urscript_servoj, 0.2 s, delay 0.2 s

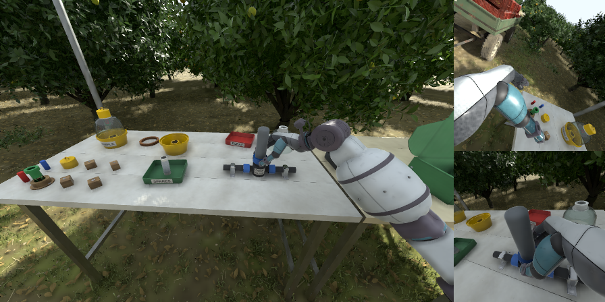R joints 78 43 -26 110 64 -69 54, 800 -154 80, 1 66 -75, 100 -1 1, 49, tips 22 21 153, 34 90 155, 10 91 154. L joints 14 74 56 140 38 -106 141, 550 591 296, 88 11 -46, 20 -97 14, 119, tips 21 13 152, 30 -130 154, 6 -130 154. Torso joints 269. Base. Head -1 30. Camera 271 -2 422, 86 -2 -51, -3 -100 0
servoj([1.3663, 0.7583, -0.4505, 1.9131, 1.1214, -1.2008, 0.9354]) # right
rq_move(150) # right
set_thumb([0.022, 0.021, 0.153]) # right
set_index([0.034, 0.090, 0.155]) # right
set_middle([0.010, 0.091, 0.154]) # right
servoj([0.2496, 1.2858, 0.9805, 2.4442, 0.6629, -1.8520, 2.4617]) # left
rq_move(0) # left
set_thumb([0.021, 0.013, 0.152]) # left
set_index([0.030, -0.130, 0.154]) # left
set_middle([0.006, -0.130, 0.154]) # left
set_torso([0.269])
set_base([0.000, 0.000, 0.0000])
set_head([-0.0253, 0.5300])

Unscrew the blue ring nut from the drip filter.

servoj([1.5437, 0.6362, -0.4930, 1.5068, 1.6480, -1.4585, 0.1613]) # right
rq_move(184) # right
set_thumb([0.025, 0.060, 0.143]) # right
set_index([0.031, 0.070, 0.150]) # right
set_middle([0.008, 0.070, 0.147]) # right
servoj([0.2500, 1.2873, 0.9805, 2.4437, 0.6638, -1.8526, 2.4622]) # left
set_base([0.000, 0.000, -0.0002])
set_head([-0.0225, 0.5290])
